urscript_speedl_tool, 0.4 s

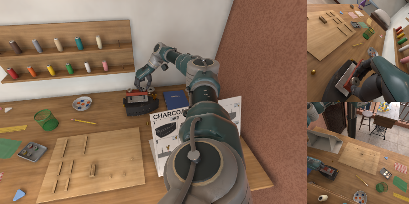R -53 529 642, 0 100 -1, -96 0 -27, 18, tips 15 30 124, 24 63 125, 6 63 125, -10 40 61, -21 39 56. Base. Head -60 45. Camera 705, 0 71 71, 100 0 0

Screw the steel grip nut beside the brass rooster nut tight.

speedl(in_tool([0.004, -0.001, 0.002, 0.01, 0.00, 1.06]), a=5)
rq_move(248)
set_thumb([0.000, 0.000, 0.000])
set_index([0.001, 0.003, 0.002])
set_middle([0.000, 0.000, 0.000])
set_ring([0.001, 0.002, -0.010])
set_little([-0.003, 0.002, -0.007])
set_base([0.000, 0.000, 0.000])
set_head([0.00, 0.00])
